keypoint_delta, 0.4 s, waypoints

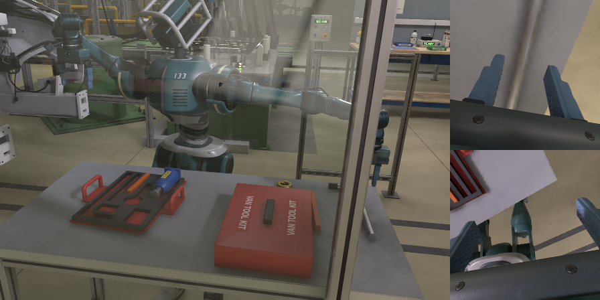R -521 298 1397, 0 100 0, -89 0 45, 110. L 461 547 1154, -1 100 0, 99 1 -16, 46. Base. Camera 641, 1 36 93, 100 -2 0

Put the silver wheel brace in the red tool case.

R500500500 L500575501502500501502501499
